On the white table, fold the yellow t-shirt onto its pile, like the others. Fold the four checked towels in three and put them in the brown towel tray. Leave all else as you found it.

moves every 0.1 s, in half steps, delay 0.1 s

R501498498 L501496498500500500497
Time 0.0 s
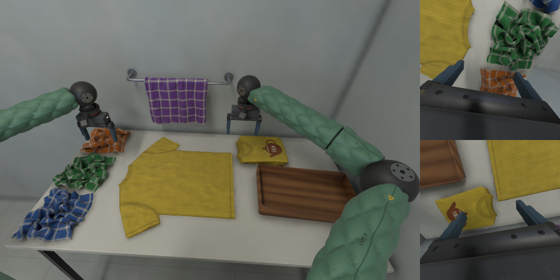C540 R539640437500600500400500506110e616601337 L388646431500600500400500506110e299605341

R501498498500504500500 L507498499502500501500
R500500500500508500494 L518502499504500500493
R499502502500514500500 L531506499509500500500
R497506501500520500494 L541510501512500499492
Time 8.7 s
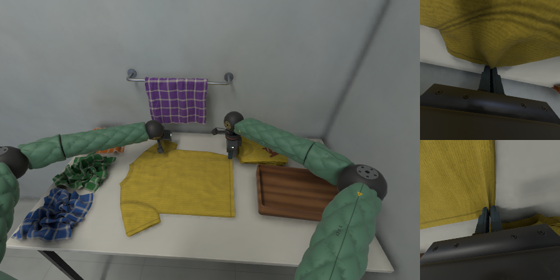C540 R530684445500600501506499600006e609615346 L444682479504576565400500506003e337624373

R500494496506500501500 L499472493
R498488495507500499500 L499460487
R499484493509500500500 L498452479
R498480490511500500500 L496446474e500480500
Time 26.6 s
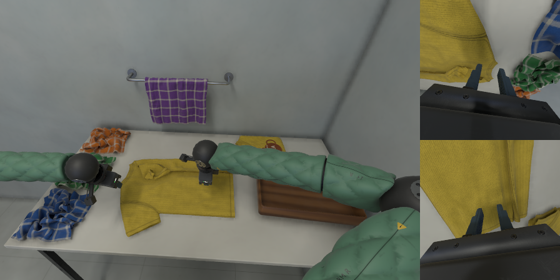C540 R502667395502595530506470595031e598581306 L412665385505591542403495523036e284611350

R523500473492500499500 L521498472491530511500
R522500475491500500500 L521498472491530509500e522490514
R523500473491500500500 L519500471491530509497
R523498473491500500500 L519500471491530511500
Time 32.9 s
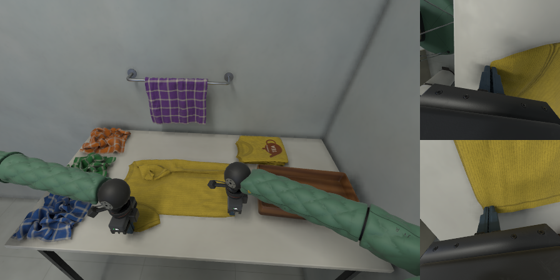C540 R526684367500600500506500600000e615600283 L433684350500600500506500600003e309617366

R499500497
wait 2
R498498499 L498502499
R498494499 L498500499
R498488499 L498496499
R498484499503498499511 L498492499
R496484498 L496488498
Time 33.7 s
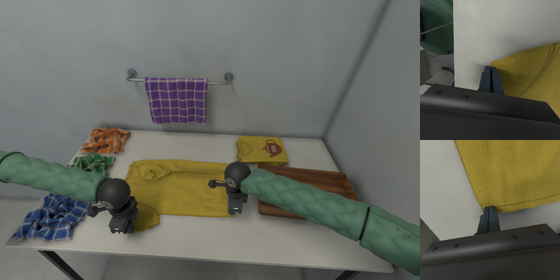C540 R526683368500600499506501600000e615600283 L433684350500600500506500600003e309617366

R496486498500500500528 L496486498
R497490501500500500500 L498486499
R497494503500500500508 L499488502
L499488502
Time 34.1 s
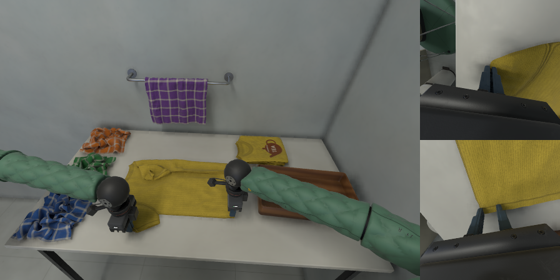C540 R526681368500600500506500600028e615600282 L433681350500600500506500600003e309616365

R496498500
L498494499
hold
R499496497
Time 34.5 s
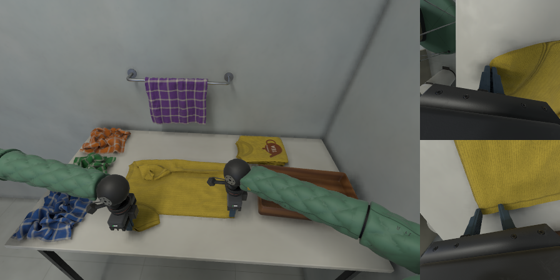C540 R525681368500600500506500600037e615599283 L433680350500600500506500600003e309615365

hold
L499498497
hold
R498498499
L496500498
hold
L499498497
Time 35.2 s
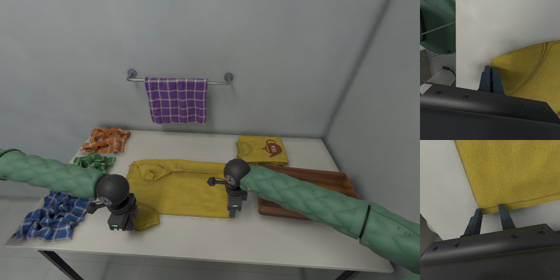C540 R525681368500600500506500600037e615599283 L433680350500600500506500600003e309615365

hold
hold
hold
R497500497
R497504497
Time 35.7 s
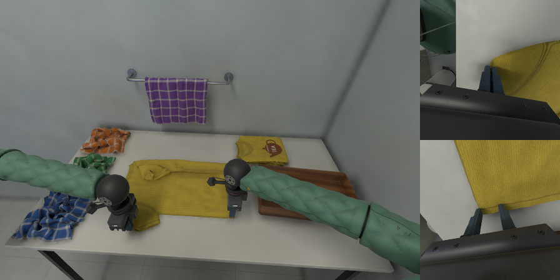C540 R525681368500600500506500600037e615599283 L433680350500600500506500600003e309615365

R499506497
R501506498
hold
R499498497
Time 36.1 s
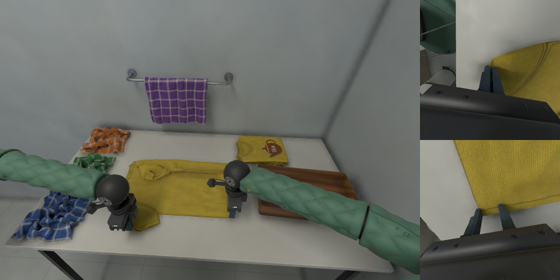C540 R525682368500600500506500600037e615600283 L433680350500600500506500600003e309615365

hold
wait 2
R498498499
R498500499
R499502497
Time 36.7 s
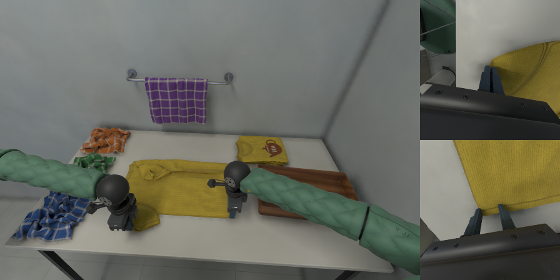C540 R526683368500600500506500600037e615600283 L433680350500600500506500600003e309615365

R499502497
R499502497
R496502498
R496502498
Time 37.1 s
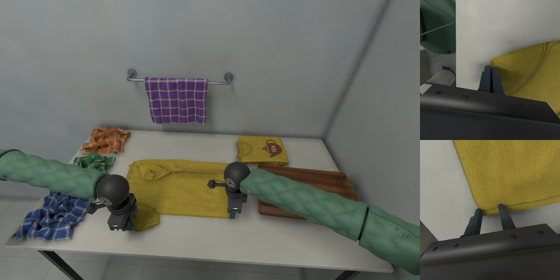C540 R526684368500600500506500600037e615601283 L433680350500600500506500600003e309615365

R499502497
L498498499
hold
hold
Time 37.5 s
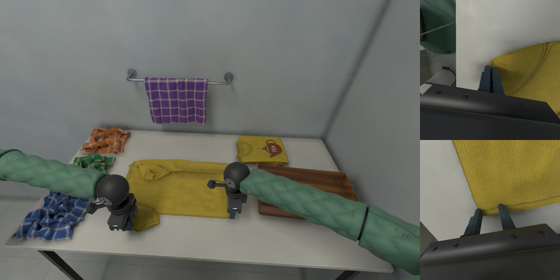C540 R525684368500600501506499600036e615601283 L433680350500600500506500600003e309615365

R498502499500500500494
R499502502
R499502502500500500490
R498502504
R498502504498500499494
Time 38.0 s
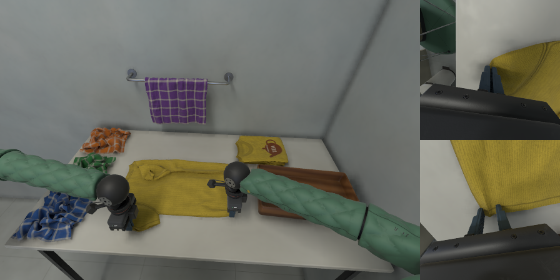C540 R526684369500600501506499600026e615601284 L433680350500600500506500600003e309615365

R498502504
R499502502500500500495
R501502503
R501502503499500502495
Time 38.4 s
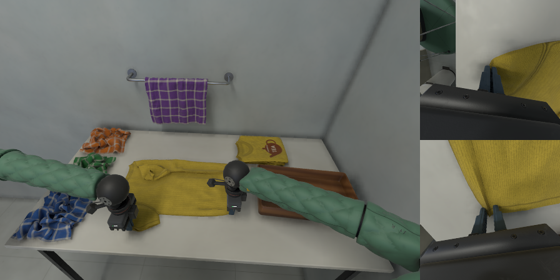C540 R525684370501600501505499600015e614600285 L433680350500600500506500600003e309615365

R500502504
R498502504500500500495
R498502504501500498495
R498502504
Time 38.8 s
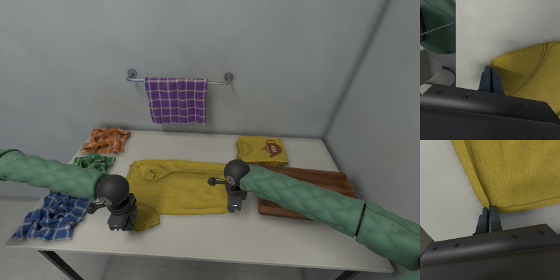C540 R526684371500600501505499600005e614600285 L433680350500600500506500600003e309615365

hold
hold
R499502497500500500490
hold
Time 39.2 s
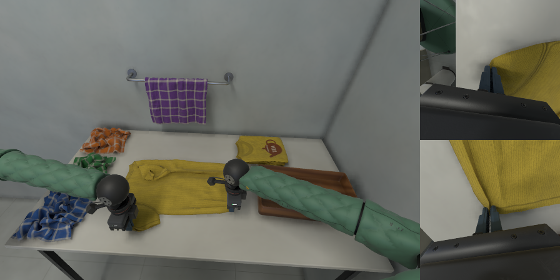C540 R526684372500600501506499600004e614600286 L433680350500600500506500600003e309615365

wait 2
R499498497497500501500 L499490502498500499500
R500494500495500502500 L499480506496500500500
R499490502493500501500 L499470513494498499500
R499484502491500500500 L499464517494500499500
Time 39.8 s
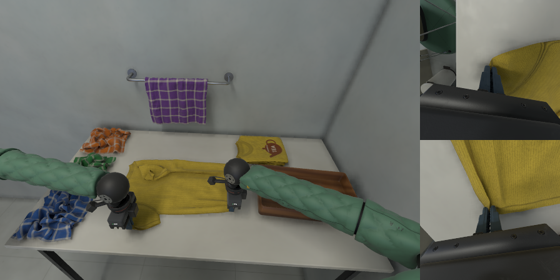C540 R526683372500600499506501600004e614600286 L433678351500600498506502600003e309614365

R498480505491500500500 L499460526491500500500
R499480508489500500500 L501456533491500500500
R500482509487500499500 L500456539489500500500
R500484511487500501500 L501458542489500500500e504488502
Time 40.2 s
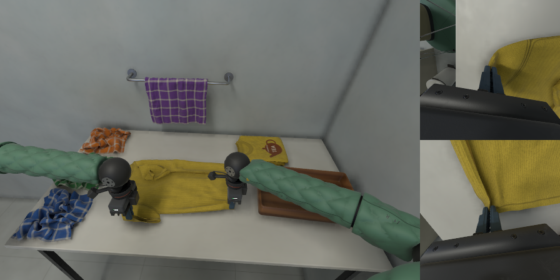C540 R526680373499600492506508600004e612598289 L434670357500600492506508600003e308612365

R497486512488500501500 L499462546488500501500
R499486513489500500500 L500466548488500501500
R500488511489500500500 L500474548489500500500
R499488513489500500500 L501476551489500500500
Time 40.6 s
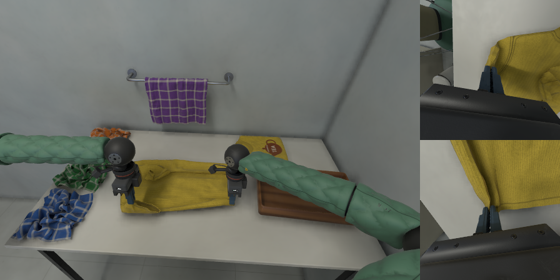C540 R526678376499599483506517598004e610597294 L434663367499599483506517598003e309609365

R498490514488500501500 L501478553488500501500
R499490517487500501500 L501482553488500501500e526500511
R499492517487500499500e476490540 L502484555489500500500
R500492515489500500500e477490538 L500486555489500500500
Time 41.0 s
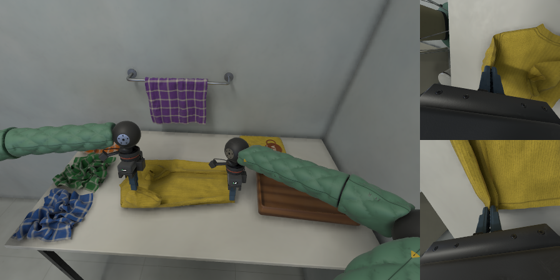C540 R526676380498597474505526596004e607596299 L435659379498597474505526597003e312609366

R498492514488500501500e477494538 L500490555489500500500
R501496513487500501500 L502498554488500501500
R500498515487500499500 L502504555488500501500
R499500513489500500500 L500510555489500500500
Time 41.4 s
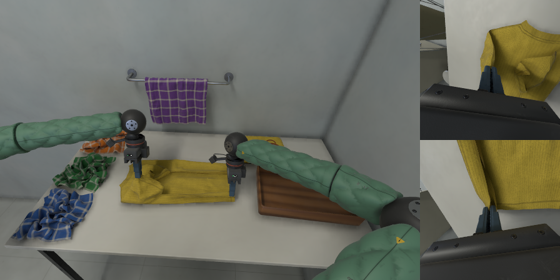C540 R526676383497594466505535594004e603594305 L436657391498594466505534594003e317610369

R499500513489500500500 L501514553489500500500
R499500513488500501500 L501516551489500500500
R499502513488500501500 L500522550491500500500
R499504513489500500500 L500526550490500502500e542522514
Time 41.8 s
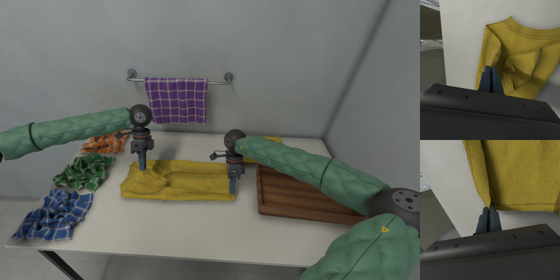C540 R527676387497591458505542590004e600594310 L436660403498591458505542590003e323614371

R499506513489500500500e474506539 L501528547490500502500e546522514
R499506513489500500500 L502530545489500500500e549530518
R499506513489500500500 L499534541489500500500e544532513
R500510511489500500500e479514528 L498542539491500500500e548518515
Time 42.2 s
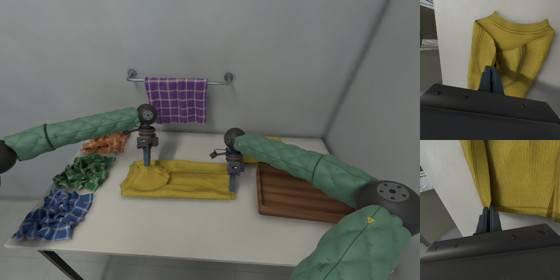C540 R527678390497587450505550587004e596594315 L437666414497587451505550587003e330618374

R499508508491500500500e476518533 L501536533491500500500e548500510
R499502506491500500500 L500524524494500499500e544500513
R498504504494500499500 L500522515496500500500
R497502503496500500500 L498518510496500500500
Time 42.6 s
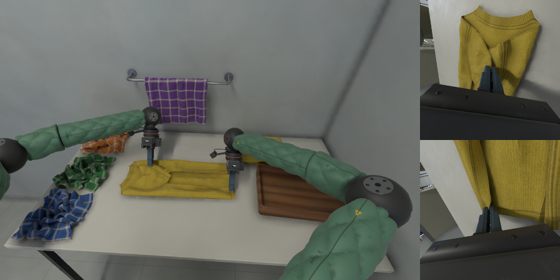C540 R527680392496583444505556583004e593595320 L437674421497583444505556583003e337618376

L498510504
L498500499
hold
hold
